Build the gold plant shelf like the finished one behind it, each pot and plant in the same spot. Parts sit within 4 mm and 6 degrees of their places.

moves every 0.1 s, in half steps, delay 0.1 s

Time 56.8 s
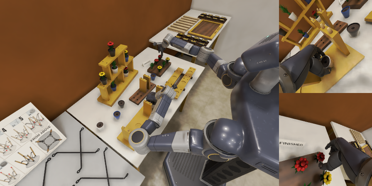C548 R544682541503600506480495598037t515511624i515582626m506544574r490540566l479539559e609635463 L518692402501600498567498425024t515481624i515427625m506455563r490458556l478458551e495648315

R501528496i500495500
R501522498t500503500i500495500
R501514498t500504500i500495500
Rt500499500i500495500
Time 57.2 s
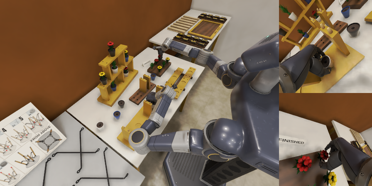C548 R544688541505600508480493598030t515514624i515576626m506544574r490540566l479539559e610638462 L518692403501600498567498425024t515481624i515427625m506455563r490458556l478458551e495648315

Rt500503500r500500499
Rt501506499i501494499m500500497r500500497l500501498
Ri501495499l501500497
Rt501508499i501494499m500500497r500500497l501500497
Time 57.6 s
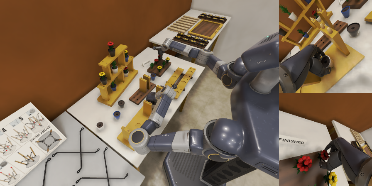C548 R544688541504600509480492598029t515515624i515575626m506544572r490540564l479539558e609638462 L518692402501600498567498425024t515481624i515427625m506455563r490458556l478458551e495648315

Rt500507500i500493499m500500497r500500497l501500498
Rt500506500m500500497r500500497l500501498
Rm500500497r500501498
hold
